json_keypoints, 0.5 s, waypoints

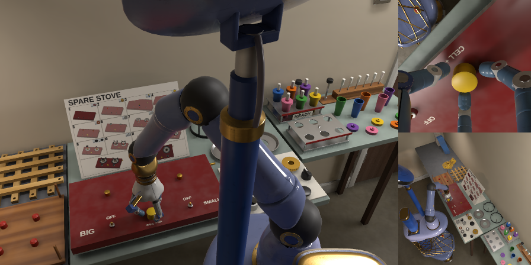R 268 365 79, 0 0 -100, 80 59 0, 42, tips 0 -29 146, 25 15 147, -25 15 147. Base. Camera -416 198 948, 78 2 -63, 2 -100 -1
{"arm": {"points": [268.1, 365.7, 198.6, 243.0, 346.9, 78.7, 293.0, 383.8, 78.6], "thumb": [0.0, -29.1, 146.4], "index": [25.3, 14.6, 147.2], "middle": [-25.0, 14.6, 146.6]}, "base": [0.0, 0.0, 0.000]}

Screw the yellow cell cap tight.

{"arm": {"points": [268.1, 366.0, 198.6, 276.3, 335.4, 78.8, 259.8, 395.2, 78.5], "thumb": [0.0, -28.5, 146.3], "index": [25.4, 14.7, 147.1], "middle": [-24.3, 14.4, 146.5]}}
